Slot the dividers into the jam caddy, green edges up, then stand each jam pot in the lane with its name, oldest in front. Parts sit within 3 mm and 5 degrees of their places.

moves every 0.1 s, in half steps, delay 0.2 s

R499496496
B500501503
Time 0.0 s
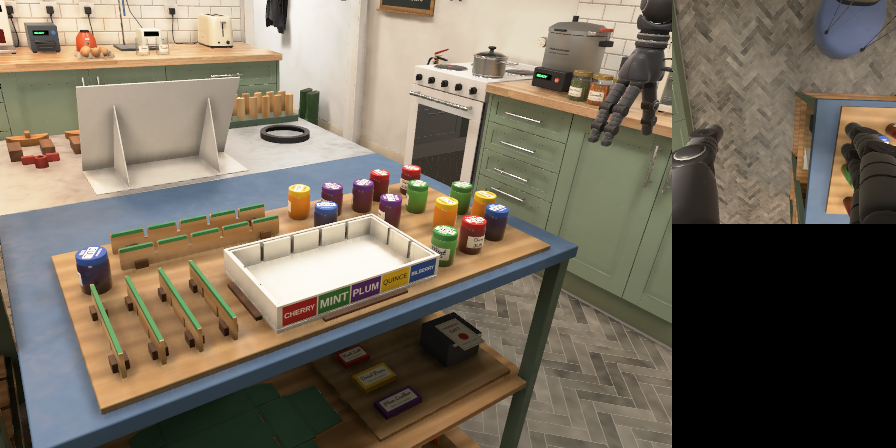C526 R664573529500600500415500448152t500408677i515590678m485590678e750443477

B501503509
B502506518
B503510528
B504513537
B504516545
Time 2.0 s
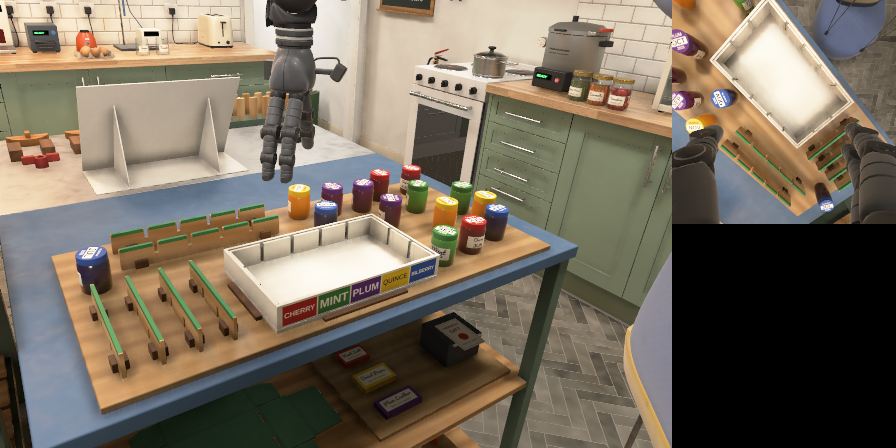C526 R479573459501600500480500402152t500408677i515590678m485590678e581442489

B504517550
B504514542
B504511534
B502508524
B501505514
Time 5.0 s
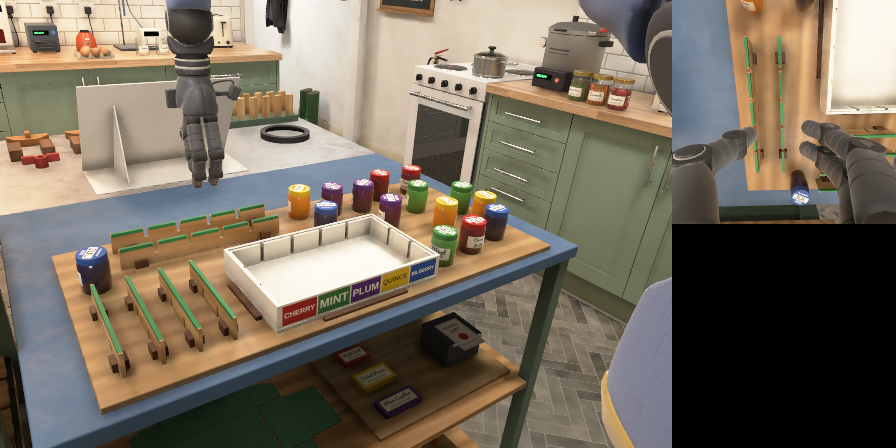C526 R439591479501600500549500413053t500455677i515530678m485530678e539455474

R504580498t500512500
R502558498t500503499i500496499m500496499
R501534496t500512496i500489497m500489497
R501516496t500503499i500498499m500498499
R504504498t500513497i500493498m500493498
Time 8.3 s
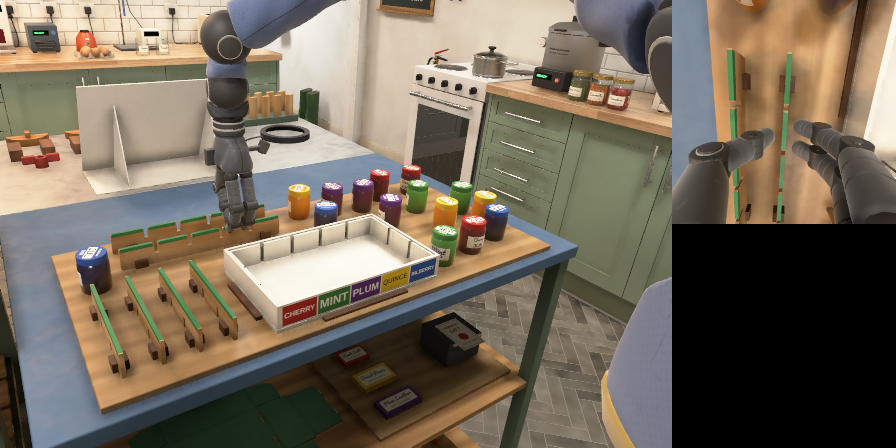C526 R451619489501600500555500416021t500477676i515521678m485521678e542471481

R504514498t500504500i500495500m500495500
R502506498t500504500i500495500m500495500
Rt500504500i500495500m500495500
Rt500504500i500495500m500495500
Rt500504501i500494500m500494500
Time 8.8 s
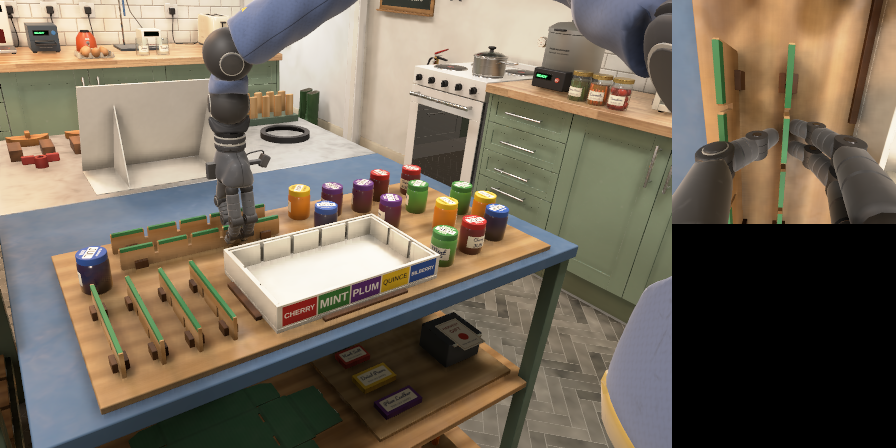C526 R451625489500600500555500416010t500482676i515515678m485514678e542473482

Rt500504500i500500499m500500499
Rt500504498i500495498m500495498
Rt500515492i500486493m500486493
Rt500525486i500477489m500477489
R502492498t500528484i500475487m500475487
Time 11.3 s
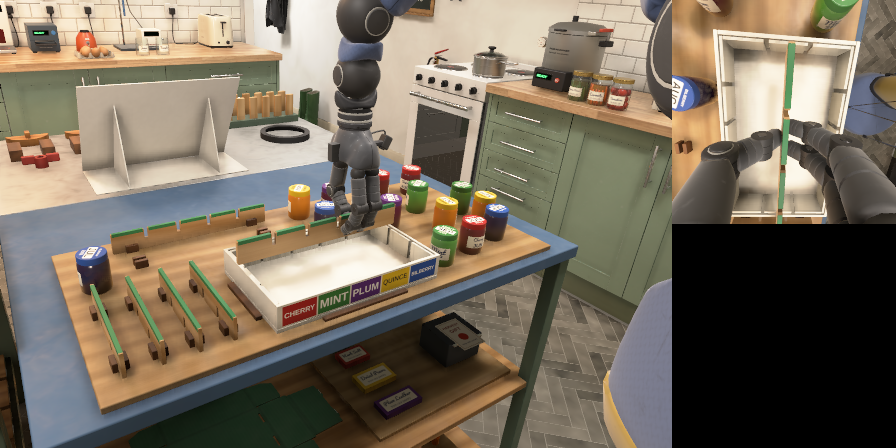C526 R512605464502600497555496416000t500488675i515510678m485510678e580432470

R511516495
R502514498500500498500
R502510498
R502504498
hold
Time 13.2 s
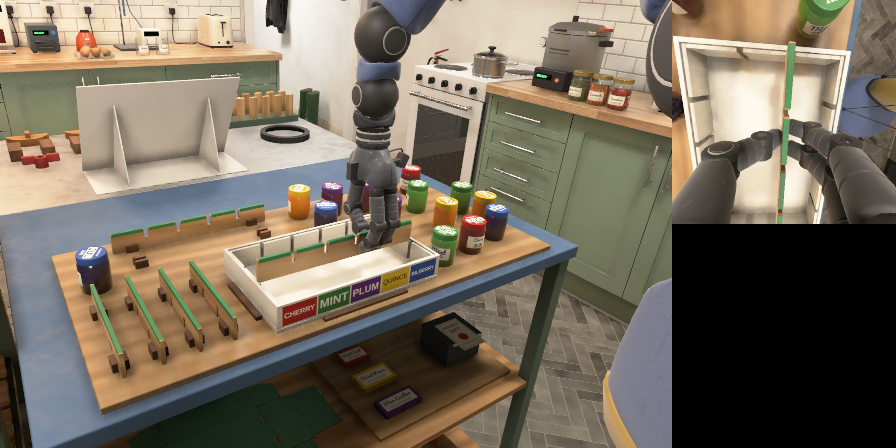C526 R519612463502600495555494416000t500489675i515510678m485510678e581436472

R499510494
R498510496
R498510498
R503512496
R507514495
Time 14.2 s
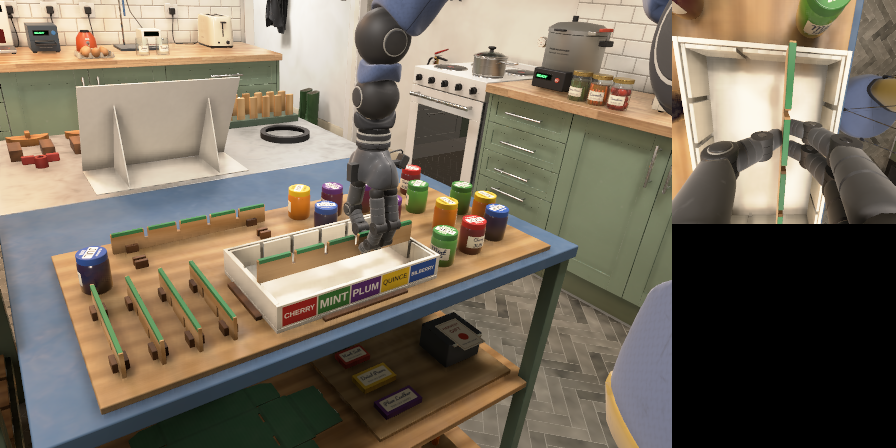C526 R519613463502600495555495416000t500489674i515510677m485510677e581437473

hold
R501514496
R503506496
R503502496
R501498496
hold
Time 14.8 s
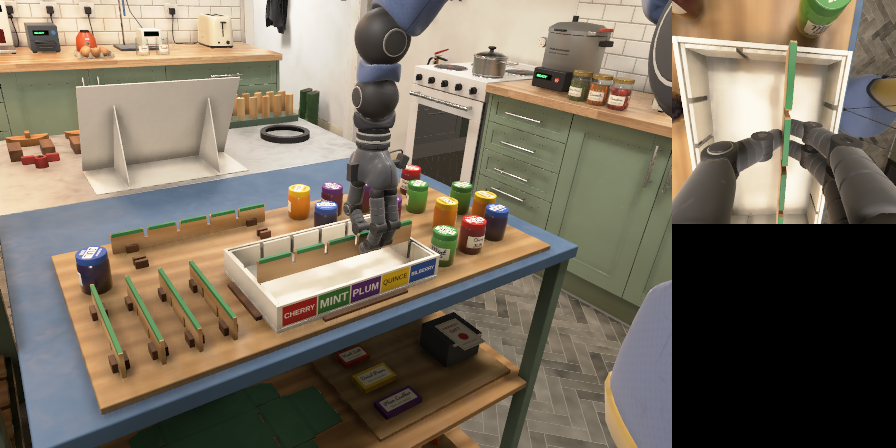C526 R519613463502600495555494416000t500489674i515511678m485511678e581437473

R503502496
R503502496
hold
hold
R506502497498500500500
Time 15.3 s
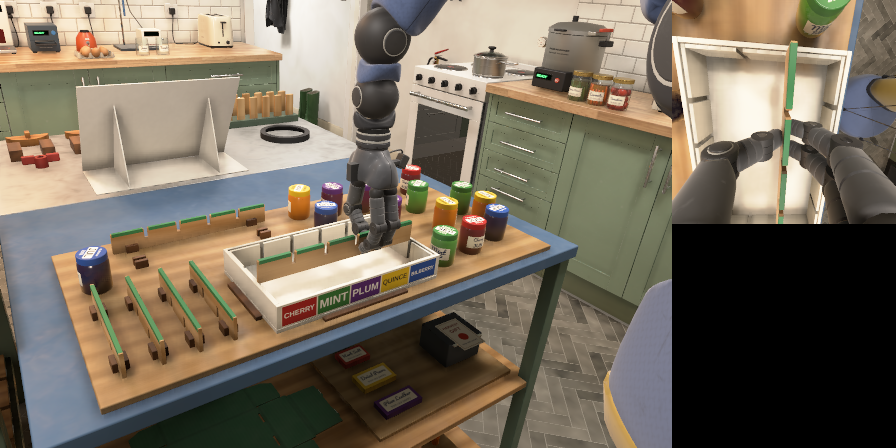C526 R519613463502600495555494416000t500489674i515511678m485511678e581437473

R508502499
R510506499498500500500
R510508499
R506512497
R501514496
R501514494
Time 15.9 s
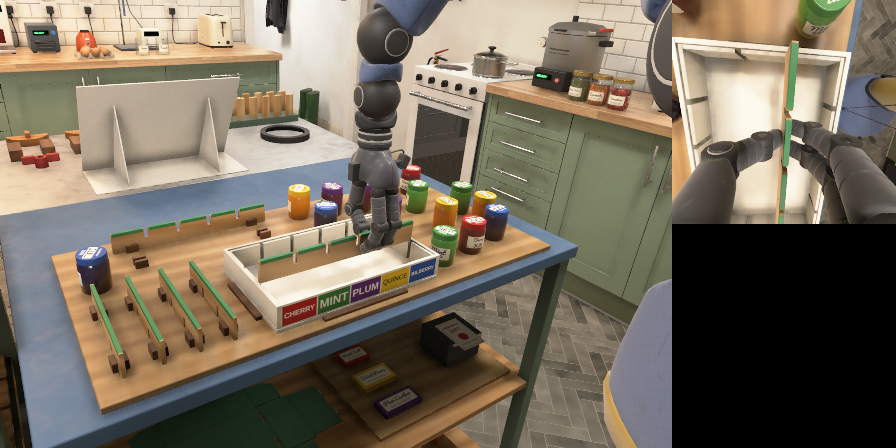C526 R520613463502600494555494416000t500489674i515511678m485511678e582437473

R503514494
R506516499
R504518503
R504522501
R506526497
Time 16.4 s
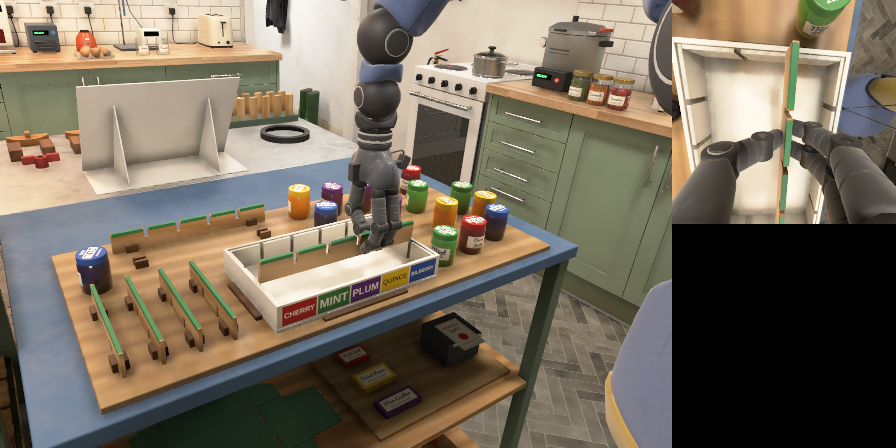C526 R520613463502600494555494416000t500490674i515511678m485511678e582437473

hold
R504526498
R504526498
hold
hold
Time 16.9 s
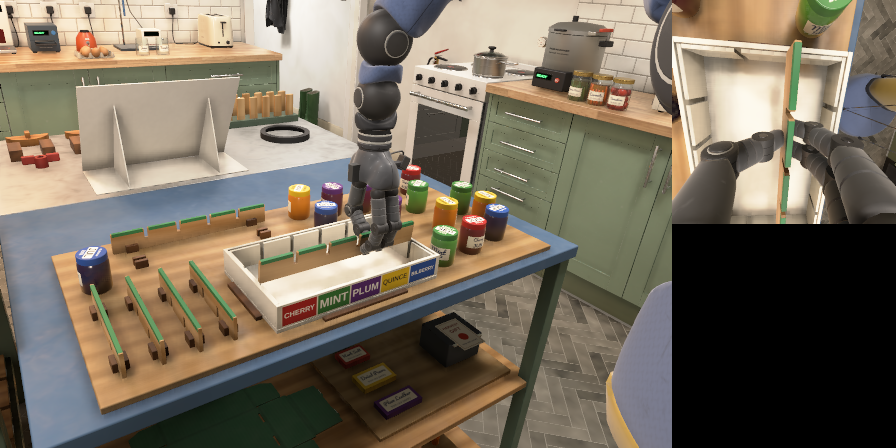C526 R520614463502600493555493417000t500491673i515512678m485512678e582438473

Rt500522489
hold
R504514498
R504506498
R504502498
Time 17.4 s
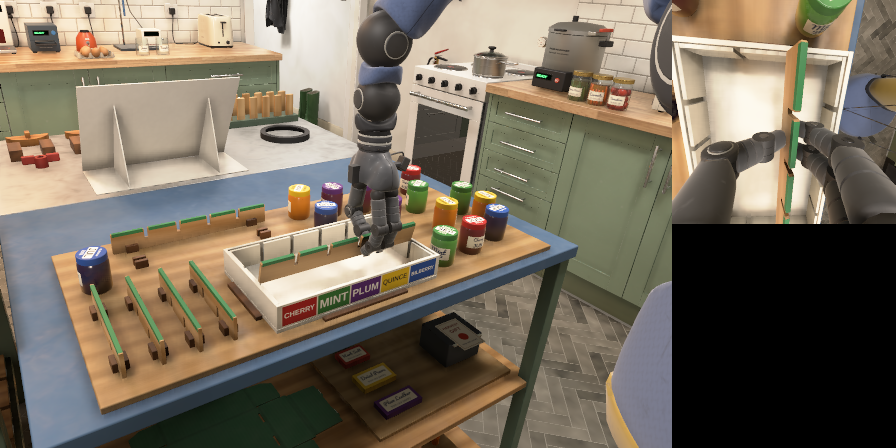C526 R520614463502600493555493417000t500493671i515513678m485513678e582438473

R504498498
R504500498
R504502498
hold
hold
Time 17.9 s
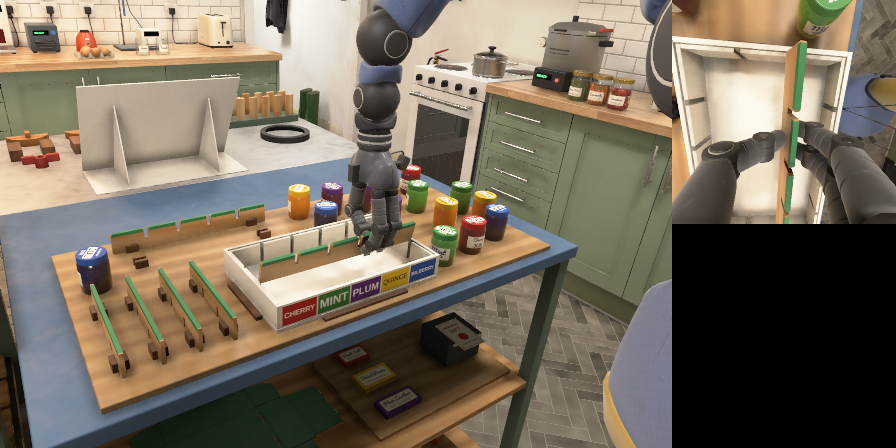C526 R520614463502600493555493416000t500492672i515513679m485513679e582437473

hold
R503500506
R502498512498500502500
R502498512e496502501
R503500506e492504503
R506504501
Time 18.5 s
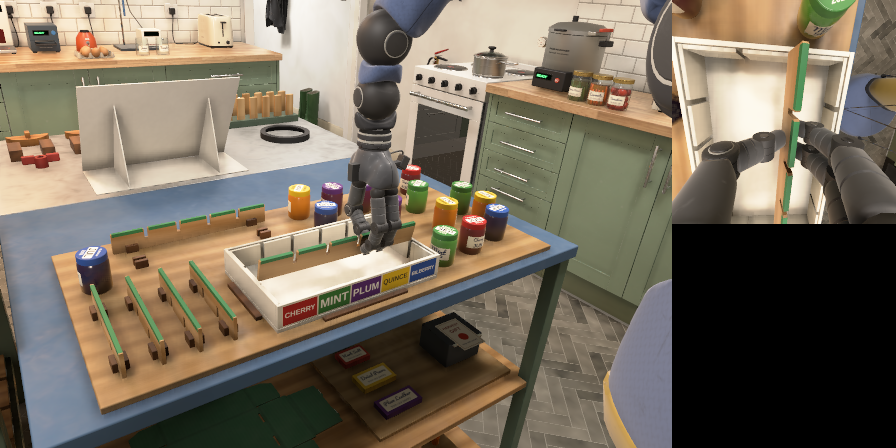C526 R519614464502600493555493417000t500492672i515514679m485513679e583437473

R506508501
R504510499
R502512498
R500514500
R500514502
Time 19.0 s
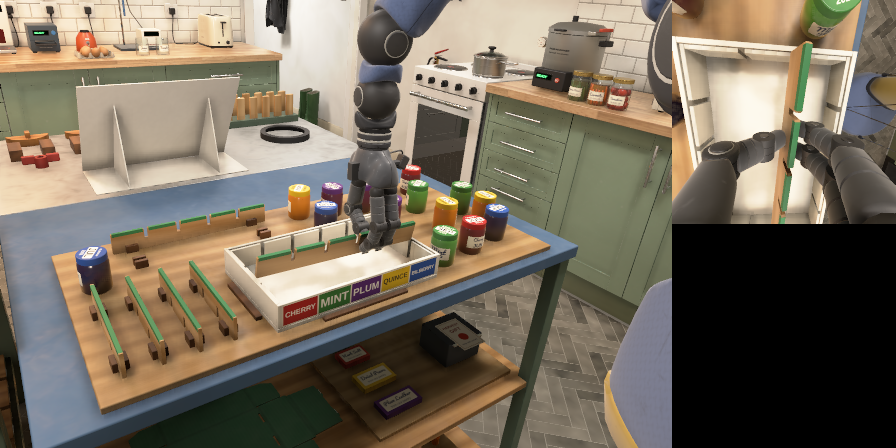C526 R519614465501600493554493416000t500493672i515514679m485513679e582437473

R506516499
R512516498
R510520499
R506524499
R504526501
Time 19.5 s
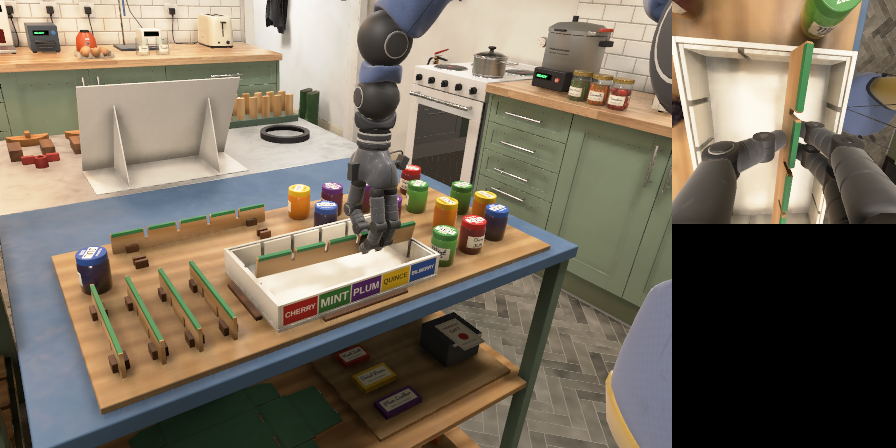C526 R519614465501600493555493416000t500493672i515514679m485513679e582437473

hold
hold
hold
R506518499
hold
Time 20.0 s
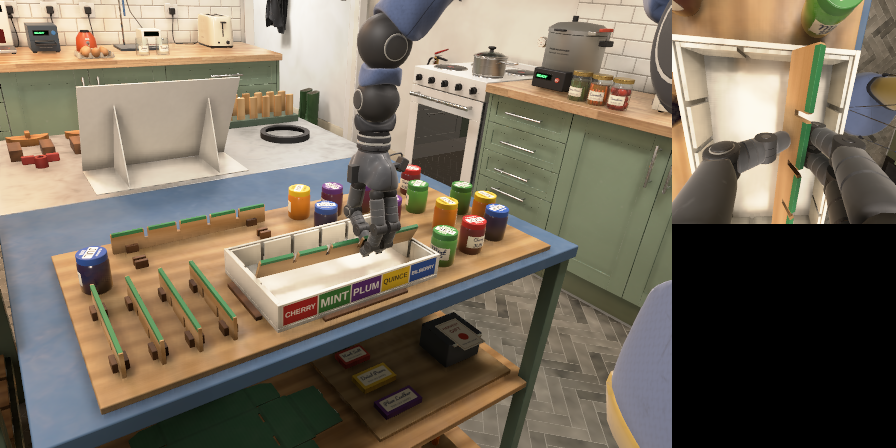C526 R519615465501600492555493417000t500497668i515516680m485515679e581438474

hold
R506510499
R506502499
R506496499
R506492499
hold
R508496497
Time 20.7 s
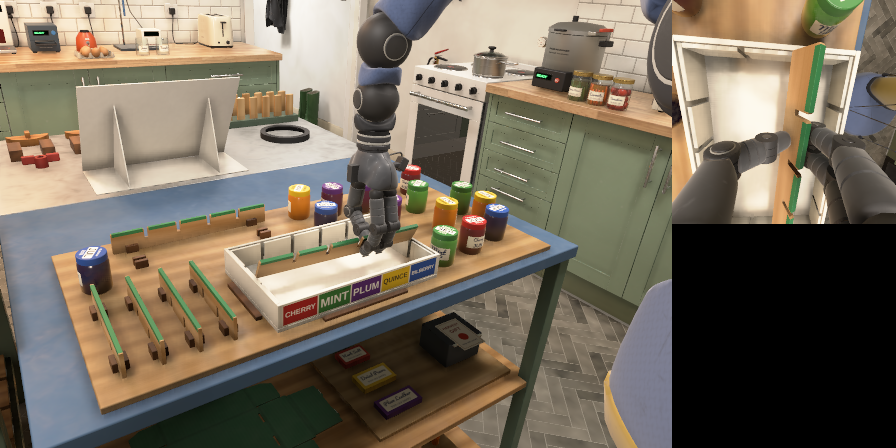C526 R519615465501600492555493417000t500497669i515516680m485515680e582438473

hold
hold
hold
R503496510500494498500
R500494518502488498500
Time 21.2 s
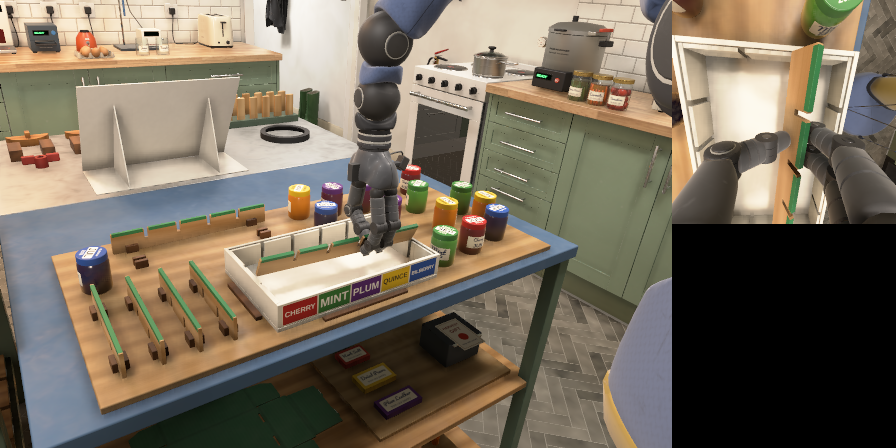C526 R519614465501600492555493417000t500497669i515516680m485515680e582437473

R504496516i500469485
R507500507i500467484
R511504507500498500500
R513508506
R511508505
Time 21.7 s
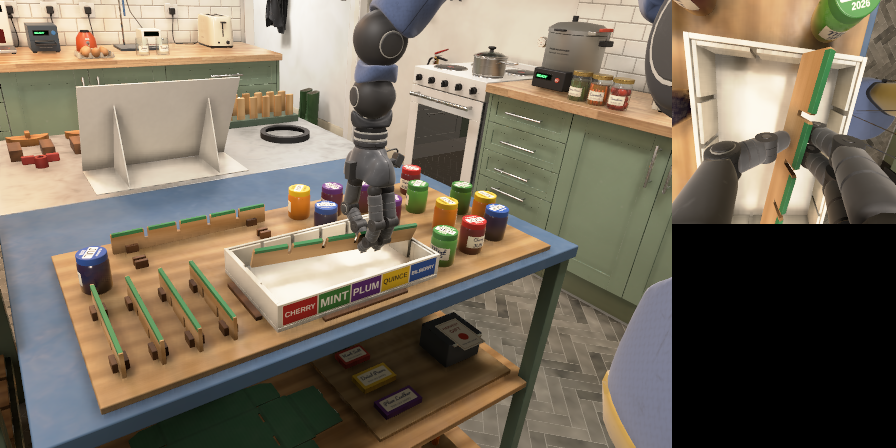C526 R518614467502600493558493419000t500497670i515518681m485514680e581437473

R506506501
R508508499
R510508499
R511510505
R511512511
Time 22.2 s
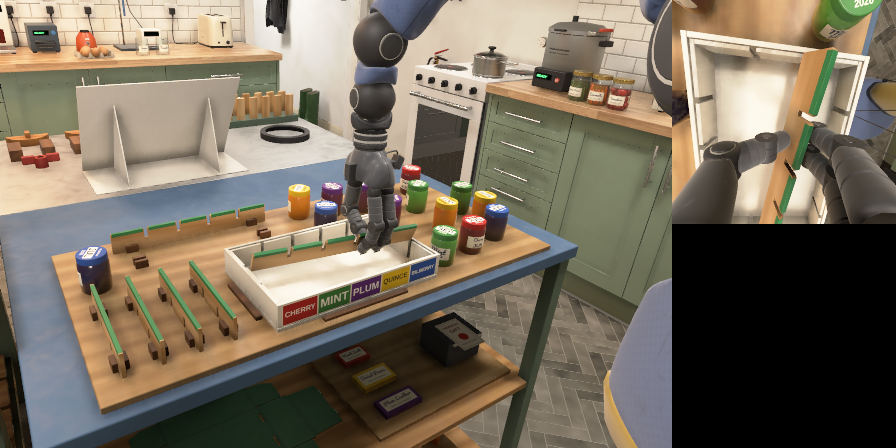C526 R518615467502600493558493419000t500497670i515518681m485514680e581438474

R511516509
R511518505
R510520503
R510522503
hold
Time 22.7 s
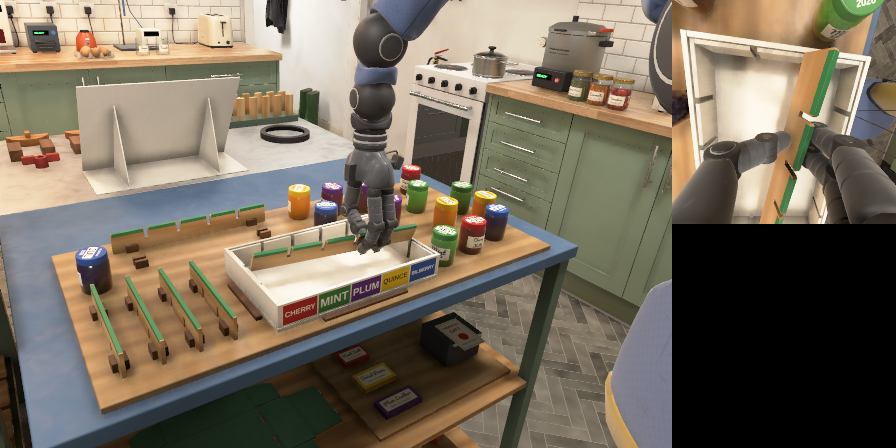C526 R518615467502600492558493419000t500497669i515518681m485514680e581439474

hold
R512512502
R512504502
R512498502
R512494502
hold
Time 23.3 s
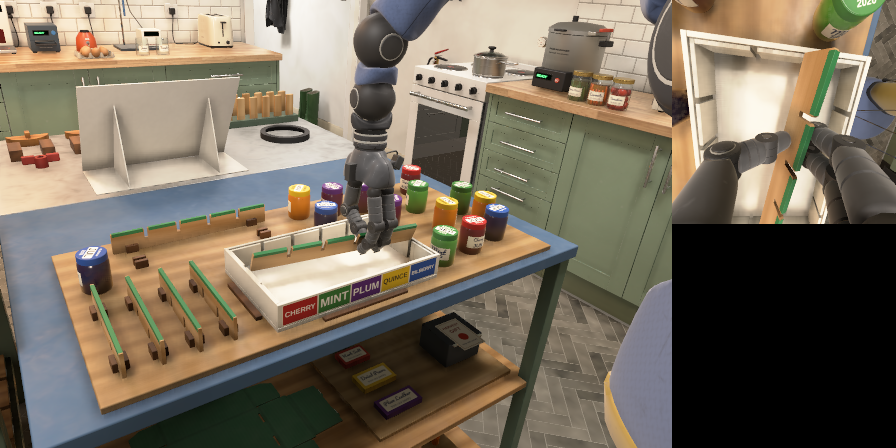C526 R518615467501600492558493419000t500497669i515518681m485514680e581439474

hold
R510498503
hold
hold
R506496501
R502490500
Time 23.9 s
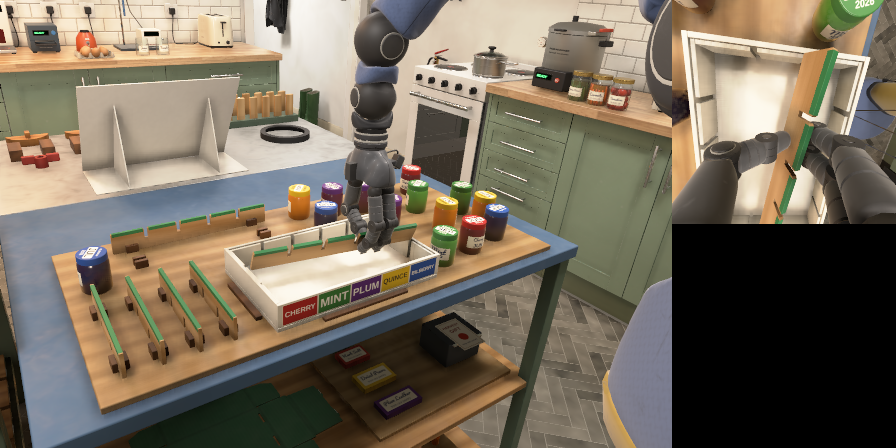C526 R518615467501600492559493419000t500497669i515518681m485514680e581438473

R502482500
R502476498t500516492i500469484m500471485
R501476496
R499480496
hold
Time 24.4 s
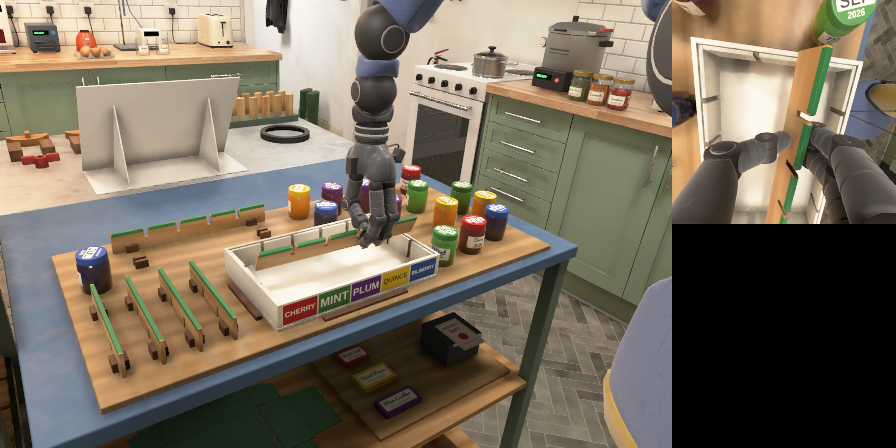C526 R518611467502600493559493420000t500497669i515517681m485514680e582435472

R502496498
hold
hold
R502496498
hold
hold
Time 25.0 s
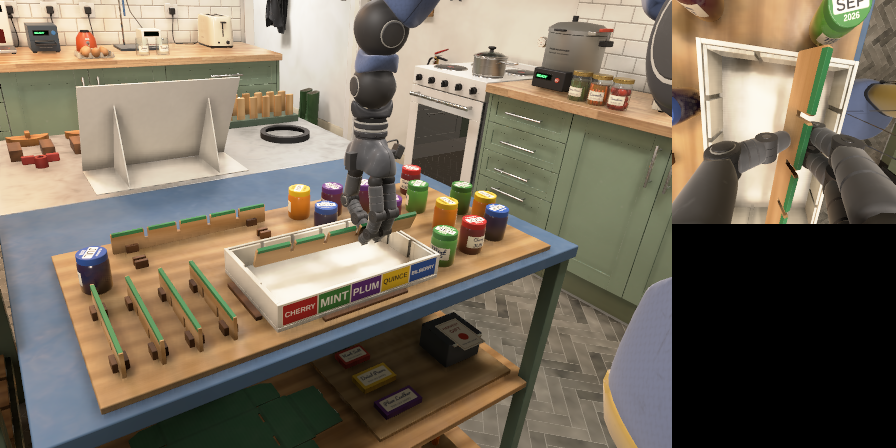C526 R518610467502600493559493420000t500497669i515517681m485514680e582434471

hold
R504498498494498497500
R504498498487498494500
R501500496483498490500
R501502496478498489500
R501502496476498487500
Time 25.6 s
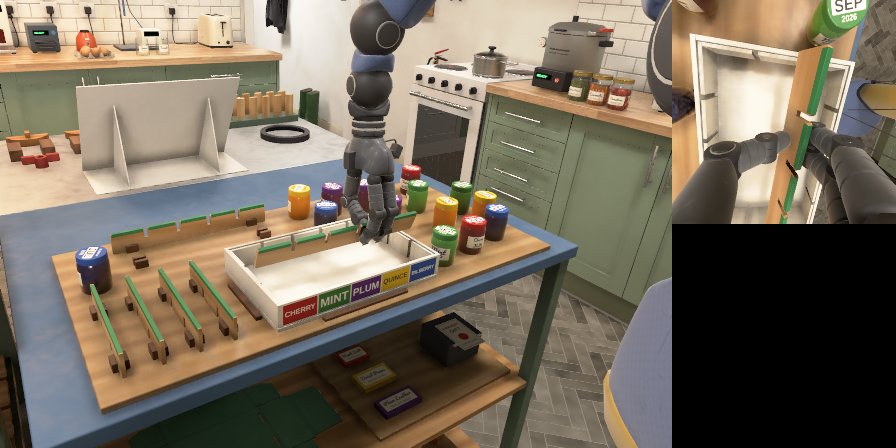C526 R518610467505599486560486421000t500497669i515517681m485514680e582435472

R501504496476496487500
R503508496476496487500
R503508494478496487500
R503508496480498488500
R501506496483498492500
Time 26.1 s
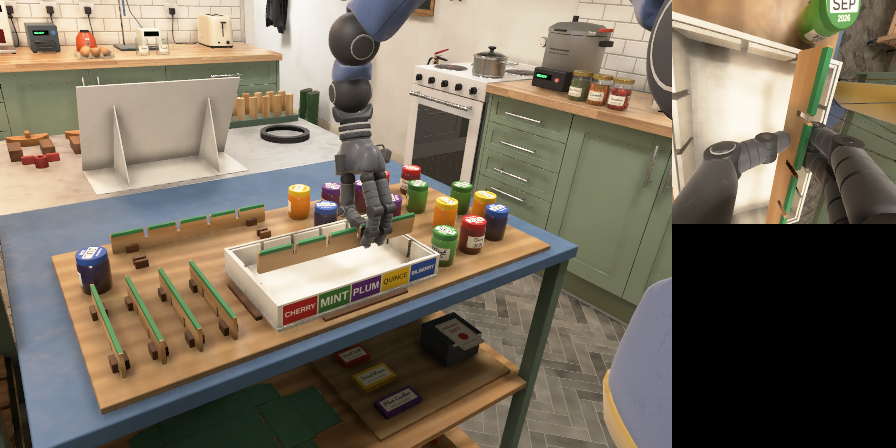C526 R519612465519591464558460429000t500497669i515517681m485514680e573444477

R503504496
R501498496498500498500
hold
hold
hold
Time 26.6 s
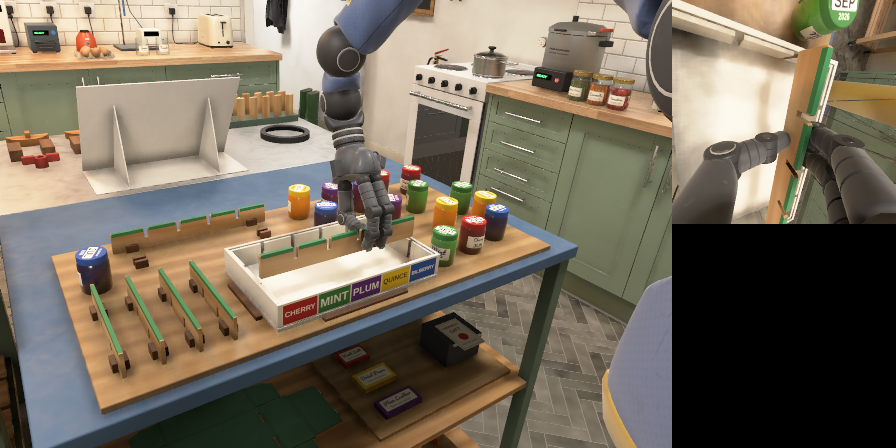C526 R519613464523587457557452433000t500497669i515517681m485514680e570448478

hold
hold
R504498499
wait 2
Ri500470485
hold
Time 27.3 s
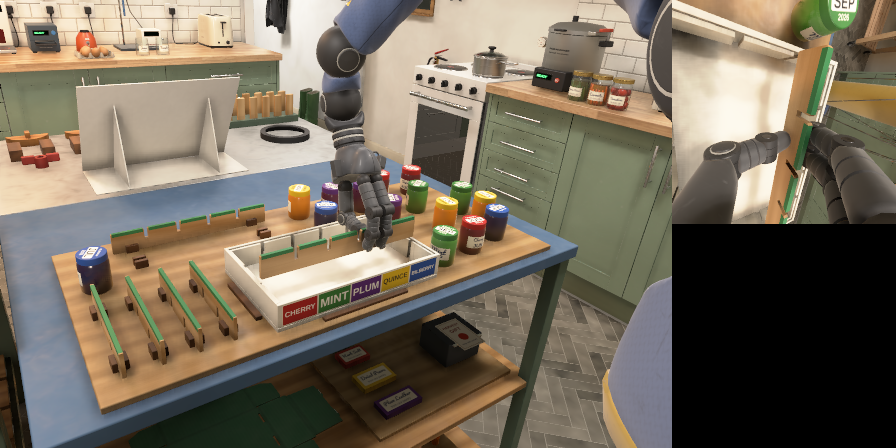C526 R519613465523587457557452433000t500497669i515517681m485514680e570448478

hold
R501500496
R503502496500498502500
R503502496e488504500
R502500498e488508502
R502502498
R504504499
R502504498
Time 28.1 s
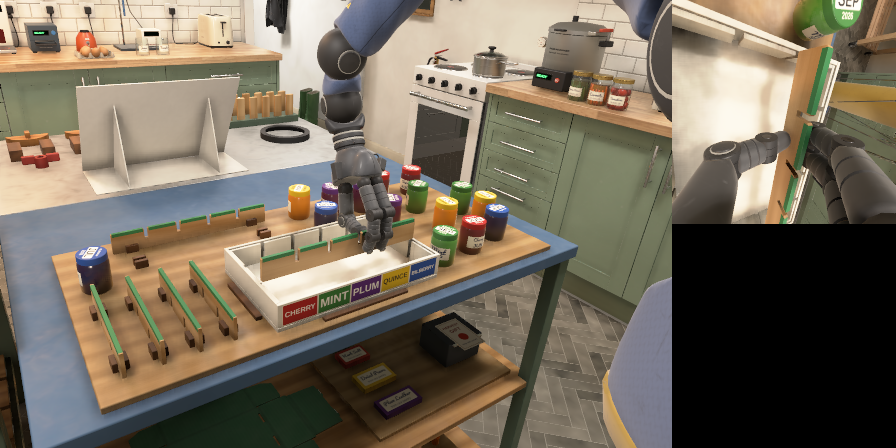C526 R519614464523588458558453434000t500497669i515517681m485514680e569448478

R498502496
R498502496
R500500500
R504498499
R508500497
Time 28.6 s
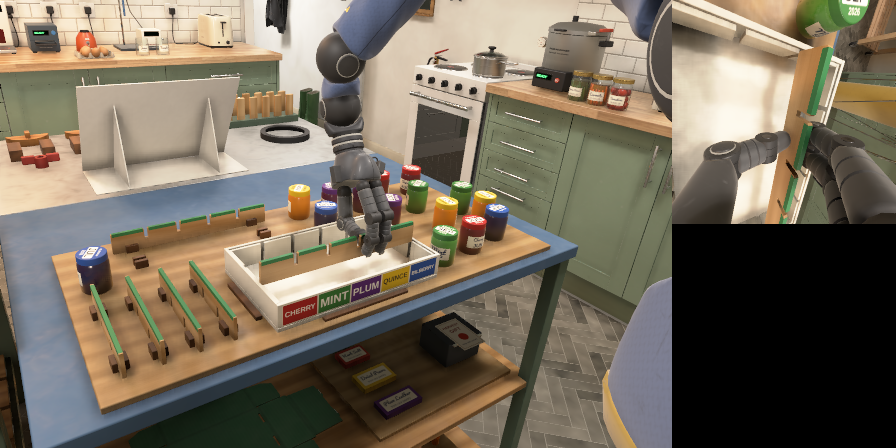C526 R519616464523588457558453434000t500497669i515517681m485514680e569450479

R506502497
R502504498
R500504498
hold
hold
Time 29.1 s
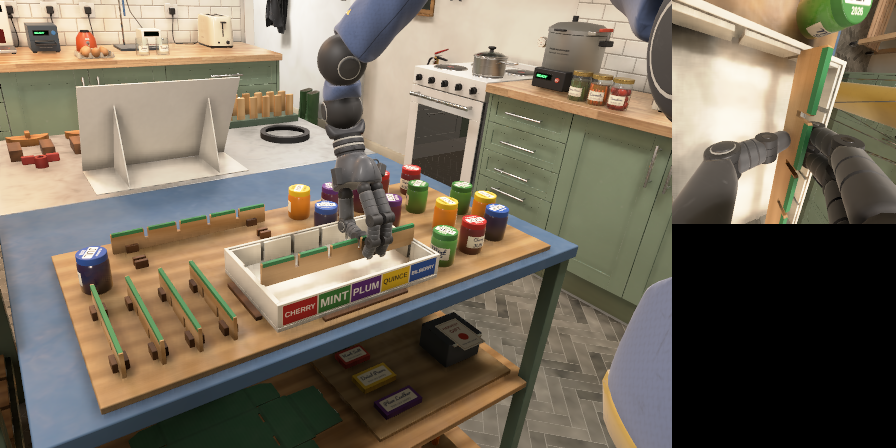C526 R519617464523588457558453434000t500497669i515517681m485514680e569451479

hold
hold
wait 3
R502508498
R502520498
R502528498
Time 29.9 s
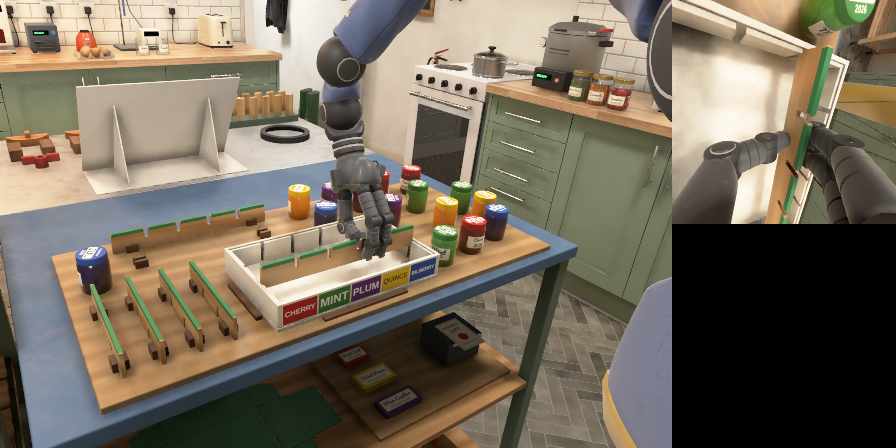C526 R519619464523588458558453434000t500497669i515517681m485514680e569452480

R502528498
R502522498
R502512498
R502506498
hold
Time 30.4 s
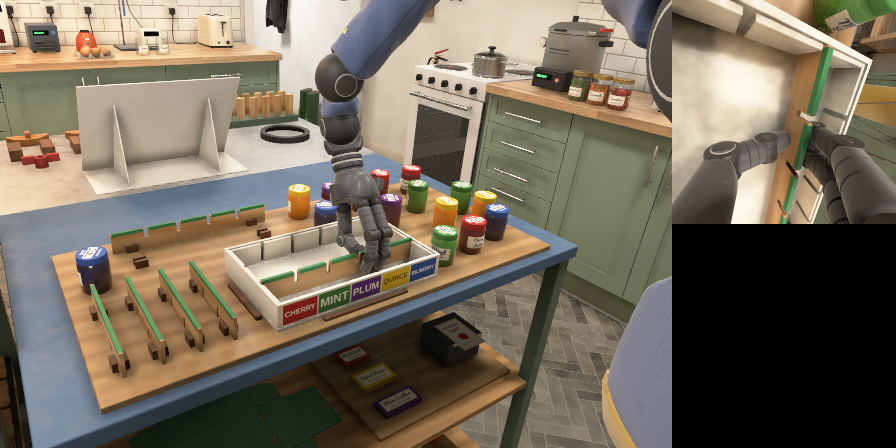C526 R519625464523587457558452434000t500497669i515517681m485514680e567458482

hold
Rt500501500i500513500m500512500
Rt500501500i500512500m500510498
Rt500499500i500511499m500510498
Ri500510500m500511499
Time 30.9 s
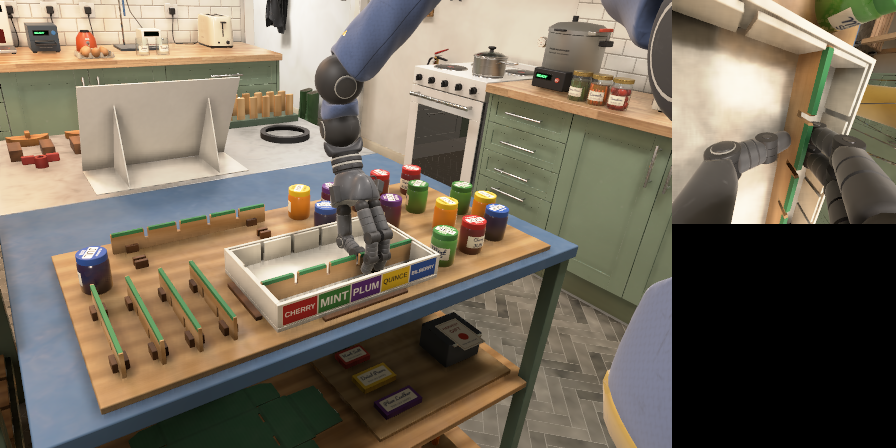C526 R519626464523588458558453434002t500498669i515523681m485520680e567459483

Rt500499500i500501500m500507501
Ri500497501m500502502
Rt500501500
Rm500497501
Ri500498500
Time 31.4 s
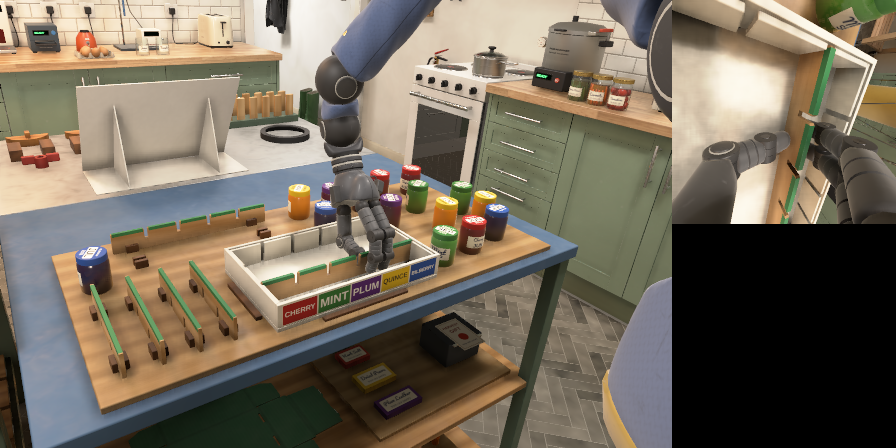C526 R519626464523588458558453434009t500496669i515527681m485529680e567459483

hold
hold
R503474496t500472508i500500497m500499498
R502450498t500467509
R492430501502500500500t500470507
R478426505504502501500t500493501
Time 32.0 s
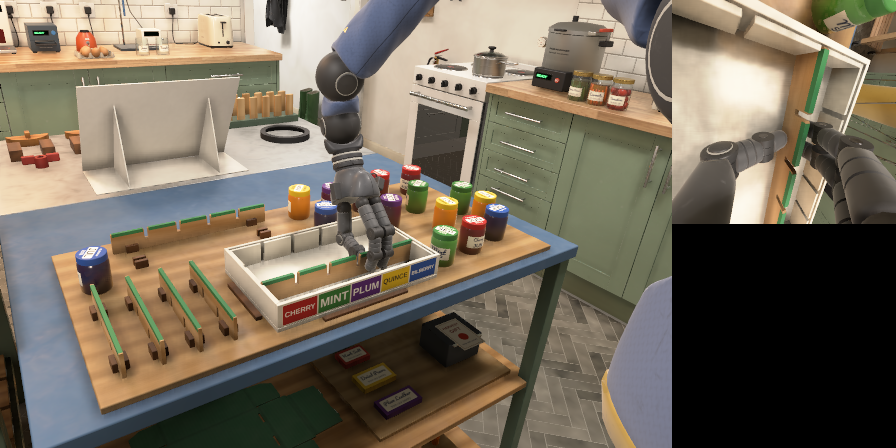C526 R519623464523588457558453434018t500485674i515525680m485526679e568457482

R446446517509502505500t500504499
R417474527513502506500t500507499
R399490533515504506500e456526506
R395496534515504506500e450528504
R397496531515504508500e448526503
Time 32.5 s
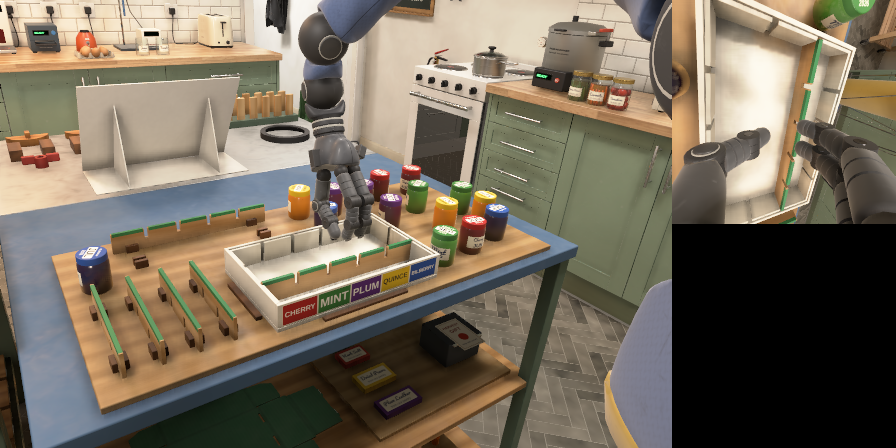C526 R505610469519591464558460429032t500471677i515526678m485526678e567448478

R397494531515504510500t500501500e448528503
R397494531517504510500
R397496533517504510500
R395496534517504508500
R395494534517504508500
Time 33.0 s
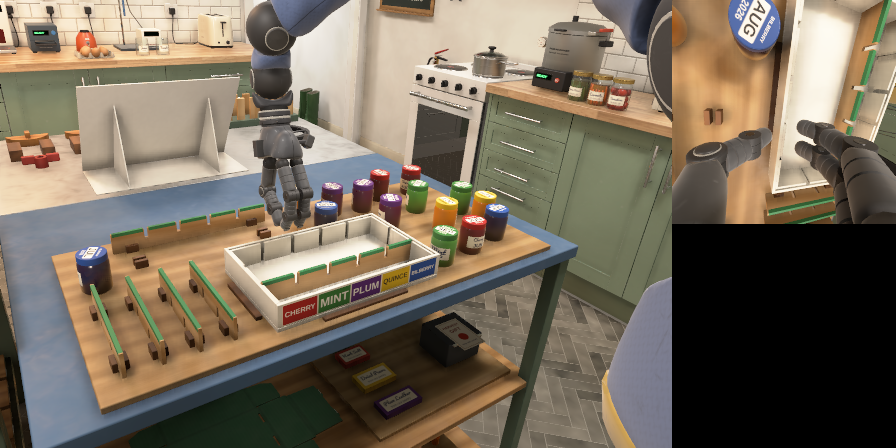C526 R476610479512597477558474423030t500473677i515526678m485526678e554454478

R395494532517504510500
R397496531515504510500
R399496531515504510500
R403494531517504510500
R421496526515502508500
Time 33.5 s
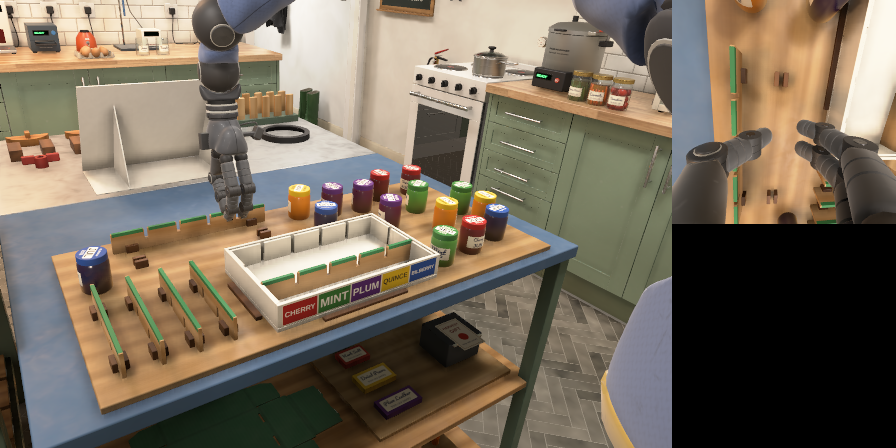C526 R448610489506599490556489418030t500473677i515526678m485526678e534457473

R440496518511502507500
R463498511
R483498506504500503500
R498500502502500504500
hold
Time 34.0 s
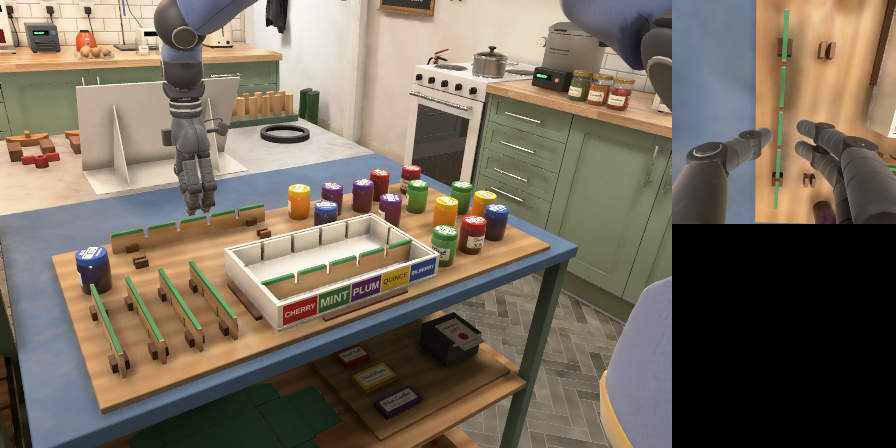C526 R430611495501600499555499416030t500473677i515526678m485526678e520459467

hold
hold
R500508498t500506500i500494500m500494500
R498520500
R498530500t500506500
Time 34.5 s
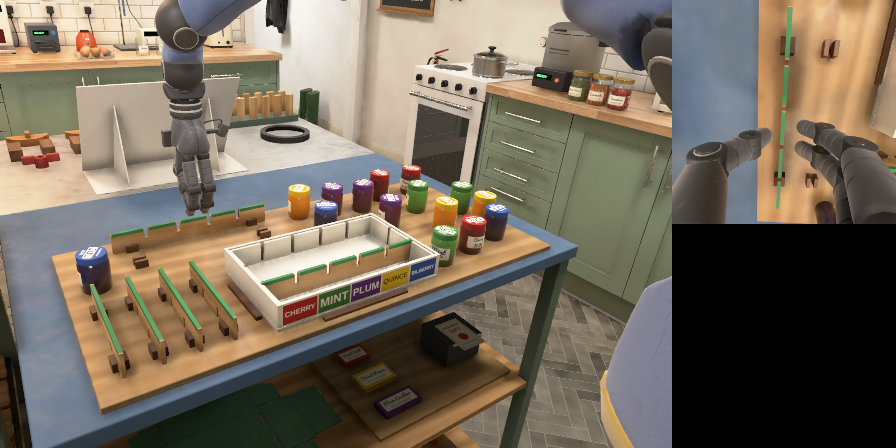C526 R430612495500600500555500416029t500474677i515525678m485525678e519460467

R498534500t500506500i500494500m500494500
R500530500t500506500i500494500m500494500
R502522498t500506500i500494500m500494500
R502514498t500506500i500494500m500494500
R504506498t500506500i500494500m500494500
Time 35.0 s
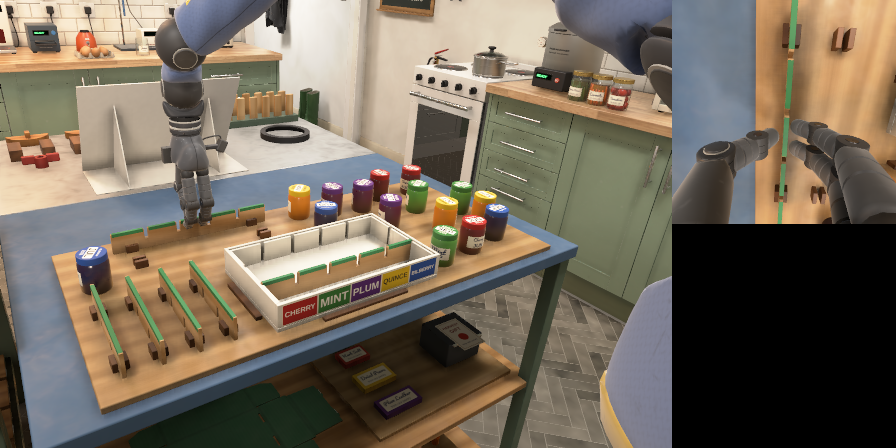C526 R429620496500600500555500416011t500483677i515517679m485517678e516465467

R502500498t500506500i500494500m500494500
Rt500506498i500495498m500495498
Rt500517491i500487493m500487493
R502498498t500527484i500479489m500479489
Rt500530482i500476488m500476488
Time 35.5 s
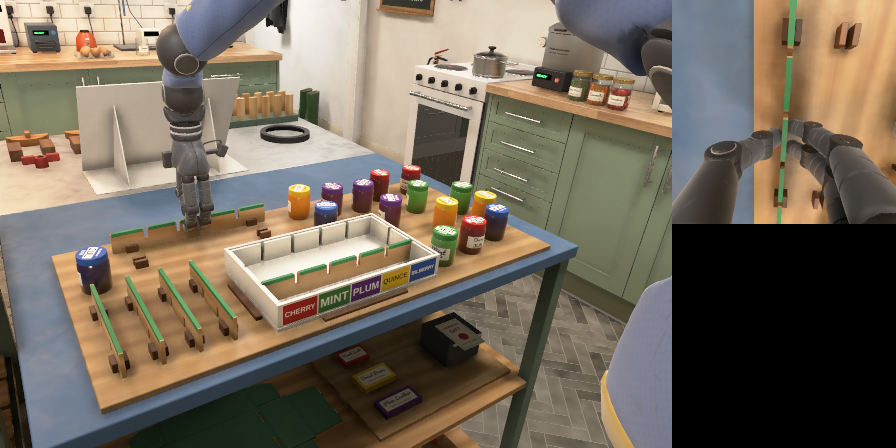C526 R429622496500600500555500416002t500488678i515512679m485512679e515466468

Ri500475488m500475488
hold
R502492498
R502480498
R504462498
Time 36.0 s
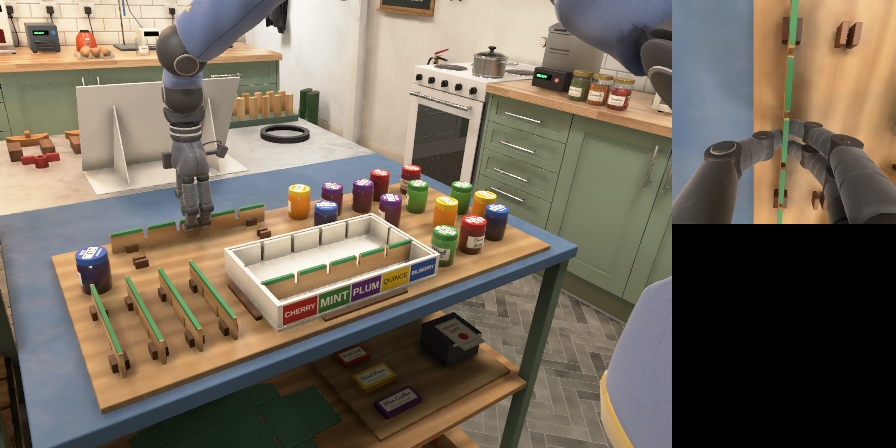C526 R429622496500600500555500416000t500490676i515512678m485512678e516466468

R512436496
R521418491
R542420482500500498500e548468512
R561434476e559474519
R575452470498500498500e563474518
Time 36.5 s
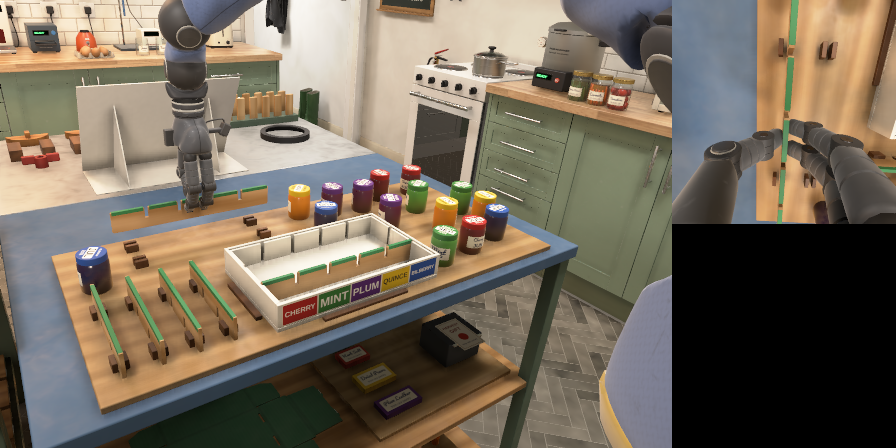C526 R432608494499600500555500416000t500490676i515511678m485512678e522459468

R583470467498500496500e548458500
R592482464e541448489
R600488459498500496500e552462499
R606494458e566478512
R608498460498500496500
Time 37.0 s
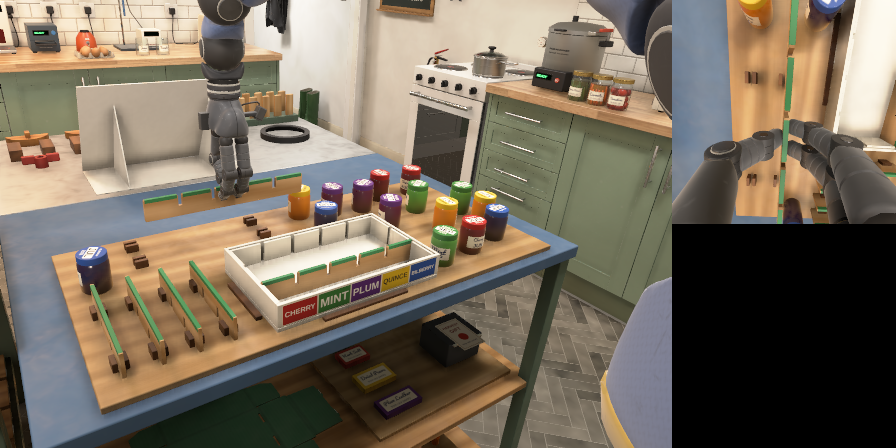C526 R453599486501600499555499416000t500490676i515511678m485512678e540447470

R606498460
R606498458498500496500
R603498457498500496500e558480499
R600500459e552478495
R588504464498500496500e547492502
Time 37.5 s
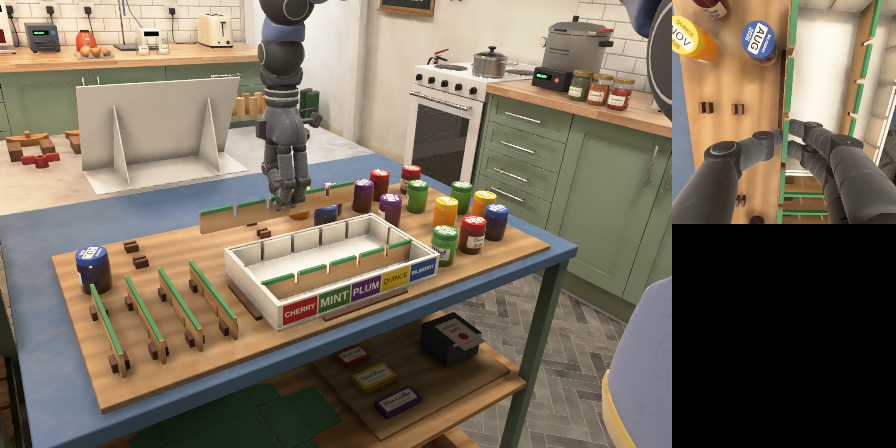C526 R481599475502600497555497416000t500490676i515511678m485512678e561440472

R567516473e538516515
R544526482e518528518
R519528492
R507522495
R502514498
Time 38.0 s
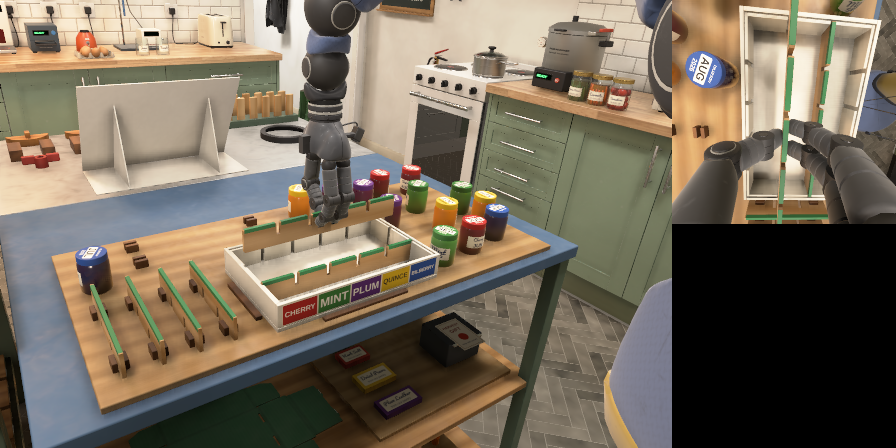C526 R499605468504600496555495416000t500490676i515511678m485512678e573439474

R502508498
hold
hold
hold
hold
hold
